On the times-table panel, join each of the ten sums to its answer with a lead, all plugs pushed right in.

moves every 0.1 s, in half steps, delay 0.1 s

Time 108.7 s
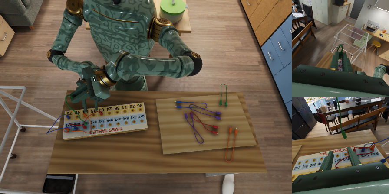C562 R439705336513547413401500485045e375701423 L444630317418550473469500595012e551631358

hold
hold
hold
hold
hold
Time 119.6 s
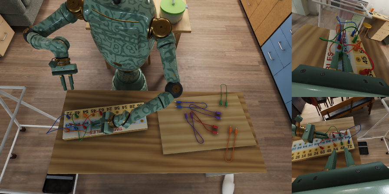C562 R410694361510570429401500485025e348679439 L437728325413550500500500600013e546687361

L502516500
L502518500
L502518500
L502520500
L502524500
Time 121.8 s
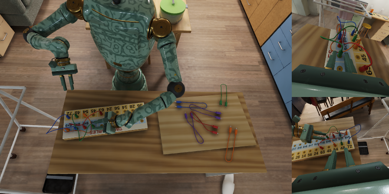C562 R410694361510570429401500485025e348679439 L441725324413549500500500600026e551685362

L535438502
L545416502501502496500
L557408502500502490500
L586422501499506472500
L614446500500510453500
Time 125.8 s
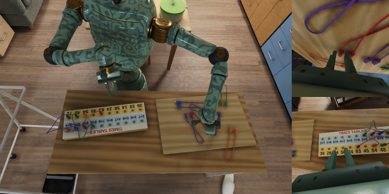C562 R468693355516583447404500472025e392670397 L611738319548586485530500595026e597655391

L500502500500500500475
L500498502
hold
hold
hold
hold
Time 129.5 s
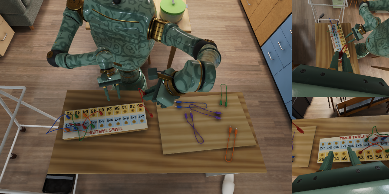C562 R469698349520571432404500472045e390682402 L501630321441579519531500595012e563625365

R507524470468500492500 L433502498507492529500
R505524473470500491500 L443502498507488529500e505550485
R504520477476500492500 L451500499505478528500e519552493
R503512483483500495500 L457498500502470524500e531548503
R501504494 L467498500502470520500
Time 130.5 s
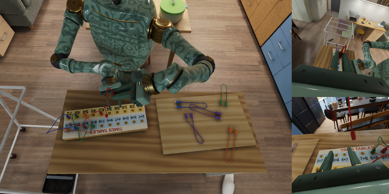C562 R470704340524547415404500473045e388691406 L478630321414550500500500600012e570642364

hold
hold
hold
hold
hold
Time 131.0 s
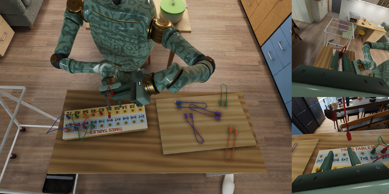C562 R470705340524547415404500473045e388691406 L478630321414550500500500600012e570642364

hold
hold
hold
hold
hold
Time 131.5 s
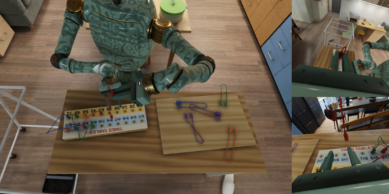C562 R470705340524547415404500473045e388691406 L478630321414550500500500600012e570642364

hold
hold
hold
hold
hold
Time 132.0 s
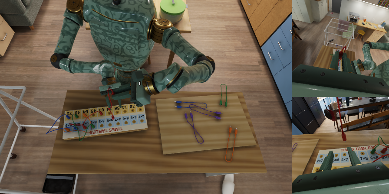C562 R470705340524547415404500473045e388691406 L478630321414550500500500600012e570642364

hold
hold
hold
hold
hold
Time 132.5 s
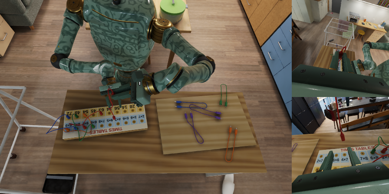C562 R470705340524547415404500473045e388691406 L478630321414550500500500600012e570642364

hold
hold
hold
hold
hold
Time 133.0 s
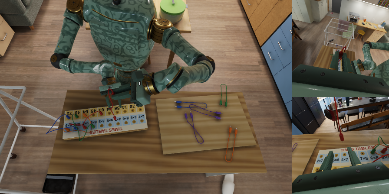C562 R470705340524547415404500473045e388691406 L478630321414550500500500600012e570642364

hold
hold
hold
hold
hold
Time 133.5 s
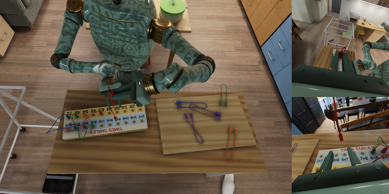C562 R470705340524547415404500473045e388691406 L478630321414550500500500600012e570642364

hold
hold
hold
hold
hold
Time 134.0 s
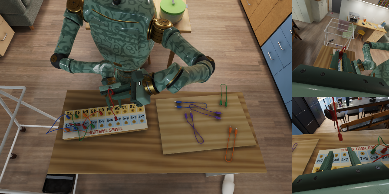C562 R470705340524547415404500473045e388691406 L478630321414550500500500600012e570642364

hold
R501492492
R500484480
R502476467500498500500
R506474456502498500500
R509488450
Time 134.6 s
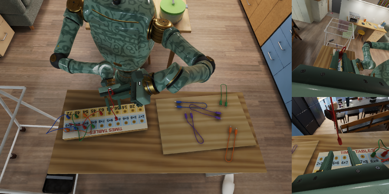C562 R471701334525548416404500472045e390686403 L478630321414550500500500600012e570642364

R510504453
R510510464
R506510477500500500460
R503506491500500500460
R500502500498500500470
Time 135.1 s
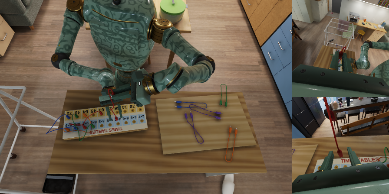C562 R473702324525548416404500472016e394684401 L478630321414550500500500600012e570642364

R500500502
hold
hold
R501498504 L498502500
R497498517 L488514502
R494500536 L478528502
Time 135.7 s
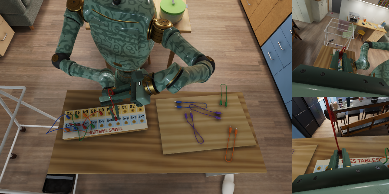C562 R473702325525548416404500472013e393684401 L478631321414550500500500600012e570642363

R491500561 L464546502
R488504577498500498500e473534529 L452562503
R489532573e477546539 L440578505
R492562556498500500500 L432588504
R495574531 L427594503
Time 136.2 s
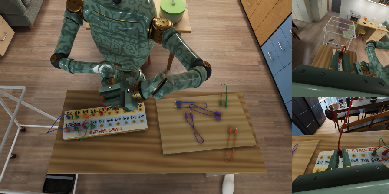C562 R470707342525546415404500472013e387694410 L465648322414550500500501600012e565650360

R498570511 L425598503
R498554502 L425600503
R500536502 L425598503500498500500
R500518502 L425596503
L431588502
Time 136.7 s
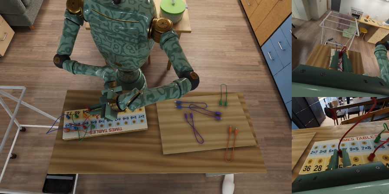C562 R470722344525546415404500472013e387699413 L444675323414550500500500600012e553663356

L442576502
L456560502
L468546502
L478530502
L488516502
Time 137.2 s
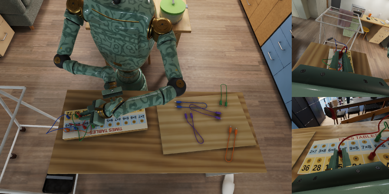C562 R470722344525546415404500472013e387699413 L431693324413550499500500600012e543670355

hold
hold
hold
R500500502
R500504502500500498500
R501506504
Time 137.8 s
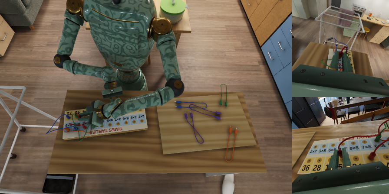C562 R470722344525546415404500472013e387699414 L430694324414550499499500600012e543671355

R500508502
R500510502
R500510502
R500510502
R500512502
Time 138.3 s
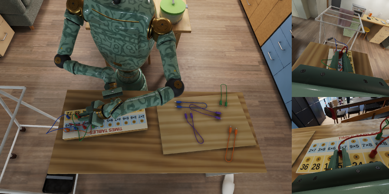C562 R470725345525546415404501472013e387700414 L430694324414550499499500600012e543671355

R502514500 L500500500
R502516500
R502514502
R502518500
R502522500
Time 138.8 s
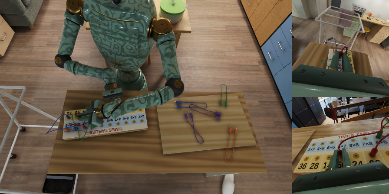C562 R470727345525545414404500472013e387701415 L430694324414550499499500600012e543671355

R502526500
R502526500
R502528500
R502532500
hold
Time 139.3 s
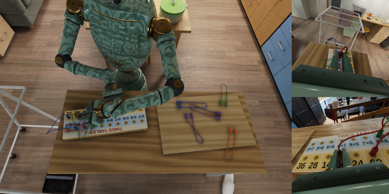C562 R470728345525543413404500472013e388702416 L430694324414550499499500600012e543671355

hold
hold
R502516502
R502504502509500503512
R502502502
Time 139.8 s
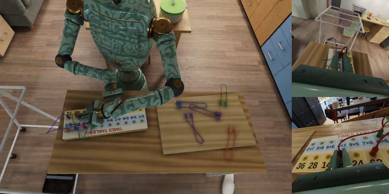C562 R470728344525544414404500472014e387702415 L430694324414550499499500600012e543671355

hold
hold
R498496502 L498500502
R496488513 L493512505
R491474528502500500500 L486526513
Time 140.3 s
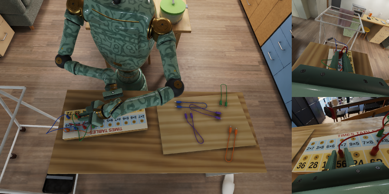C562 R470727346525546415404501472025e387701415 L429695324414550499499500600012e542671355

R485454541509500503500 L485542519
R482436548515500505500 L496554521
R483416550524500508500 L536550510500500502500
R482404548532500510500e507460462 L579540496
R485408543532500510500e516448452 L594538491
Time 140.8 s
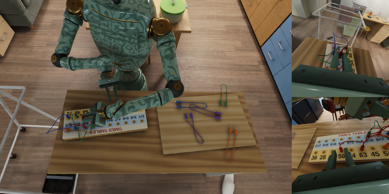C562 R465708358523562425404501472025e384696412 L436707327413550499499500600012e549678358

R486420535528500511500e518442454 L586542491
R488440524522502508500 L552550495
R491460518515502505500 L522554500
R496480509 L507546503
L500532502
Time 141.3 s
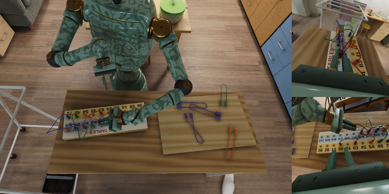C562 R462694365518575437404500472025e387683404 L448720325413549500500500600012e557684364

L500516502
L500504502
hold
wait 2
L498502502502500500500
L499508504
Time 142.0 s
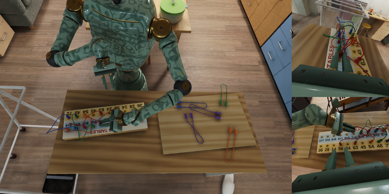C562 R462694365518575437404500472025e387683403 L448723326413549500499500600012e557685364

L500510502
L500510502
L500510502
L500510500
L500510500
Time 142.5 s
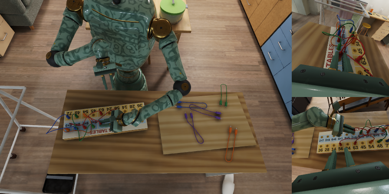C562 R462694365518575437404500472025e387683403 L448726326413550500499499600012e556687365

L500512500
L500514500
L500518500
L500518500
L500520500
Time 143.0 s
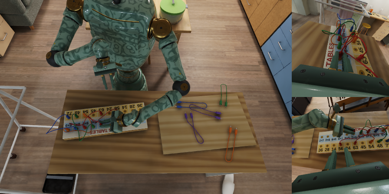C562 R462694365518575437404500472025e387683404 L448728326413549500500499600012e556689365

L500524500
L500528500
L500526500
L500530500
R498500498 L500532500
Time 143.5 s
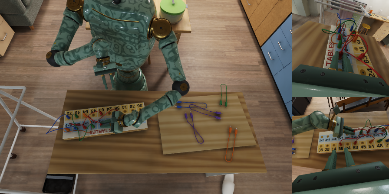C562 R462694365518575437404500472025e387683404 L448729326412547500500500600013e556690366

hold
hold
hold
L500514500
L500504500501500492513
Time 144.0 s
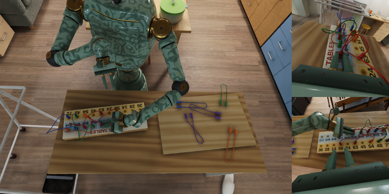C562 R462694365518575437404500472025e387683404 L448730326412547500499499600012e556690366

L500500500
hold
hold
L502498502
L510492500
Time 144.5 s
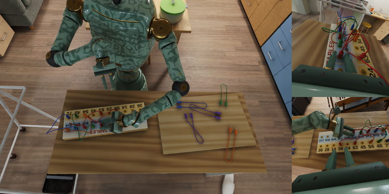C562 R462694365518575437404500472025e387683403 L448730326413550500500499600025e556689365

L516484501500500502500
L523478502501500504500
L525474502
L529458501500500502500
L531442501500500502500
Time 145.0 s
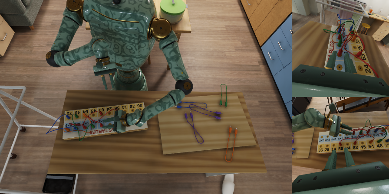C562 R462694365518575437404500472025e387683404 L454724326412548500499499600025e562685367

L536422499
L544410498500496498500
L571418489501482492500
L600436480501468484500
L619458472504458477500
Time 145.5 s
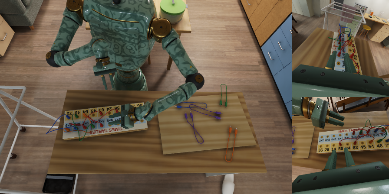C562 R462694365518575437404500472025e387683404 L469703324415552491489499599025e578670371

L626478467507452472500
L630492466513448469500
L633498472517446469500
L631502482522444465500
L625506494526446465500
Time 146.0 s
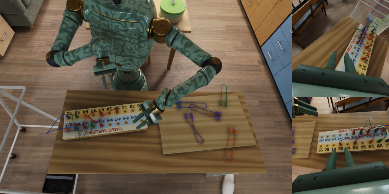C562 R462694365518575437404500472025e387683404 L505699316444575464444499583025e591658383

L619508507532450466500
R498498498502500500500 L611510520537452467500
R484498493502502500500 L605512532543452468500
R469498483504504501500 L600512539548454471500
R453498476506506501500 L594514546550458475500
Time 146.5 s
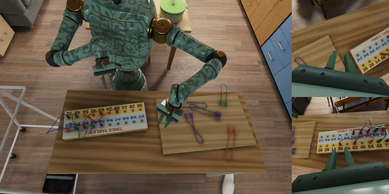C562 R460694364518576437404500473025e384682404 L536701320486596477412499548025e593655385

R444498472506508501500 L587514551553460478500
R439498468509510503500e470498516 L588516557556460482500
R439498468509510503500 L584520558557460488500
R439498468507508503500 L579526555553462492500
R442496470506508501500 L570530548548468495500
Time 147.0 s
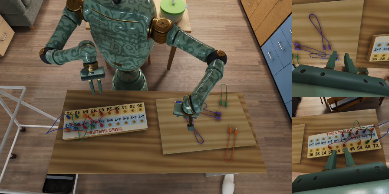C562 R444693355512581442402500481025e376681409 L560705334502597525401500510025e593654385

R451496476506508501500 L558540540540474499500
R466498482504506501500 L542548529529480501500
R482500491 L523554516516490499500
L507552505
R498498500500500500500 L500542500
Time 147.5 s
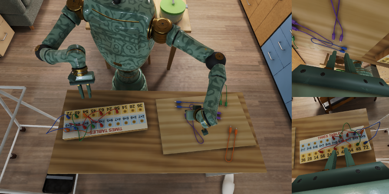C562 R434693350508583445401500486025e372680410 L572718342496586550400500492025e592658384

L500532500
L500516500
hold
hold
R500500502 L501516506500498500500
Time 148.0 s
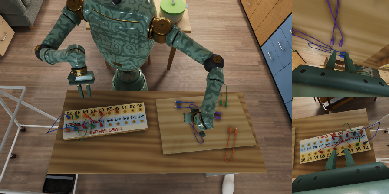C562 R434693350508583445401500485025e372680410 L572723342497586550400501492025e592659383

L502536510
L502550512500496500500
L502556510498496502500e498508498
L501548508
L500532502
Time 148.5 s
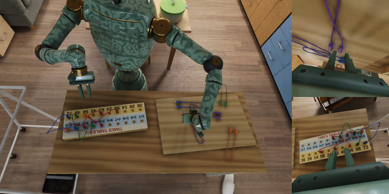C562 R434693350508583445401500485025e372680410 L573735344494586550401500489025e591662383

L500516502
L500504500500500500475
hold
hold
hold
